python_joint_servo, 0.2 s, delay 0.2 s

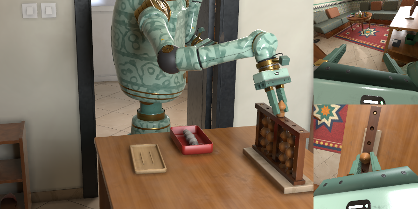R joints 48 59 -25 81 78 -105 -103, 544 -568 202, 32 -30 -90, -66 -75 1, 26. L joints -17 112 -72 118 39 90 126, 238 429 168, 79 -53 -31, -61 -73 -30, 110. Torso joints 339. Base. Camera 502 -2012 633, -22 93 -29, 97 23 0
right.servo_j([0.832, 1.033, -0.431, 1.418, 1.355, -1.837, -1.793])
right.gripper.move(0.026)
left.servo_j([-0.293, 1.962, -1.256, 2.052, 0.682, 1.562, 2.191])
left.gripper.move(0.110)
torso.move(0.339)
base.move(0.000, 0.000, 0.000)

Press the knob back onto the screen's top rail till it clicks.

right.servo_j([0.818, 1.026, -0.433, 1.404, 1.334, -1.805, -1.809])
right.gripper.move(0.000)
left.servo_j([-0.293, 1.964, -1.253, 2.055, 0.685, 1.558, 2.192])
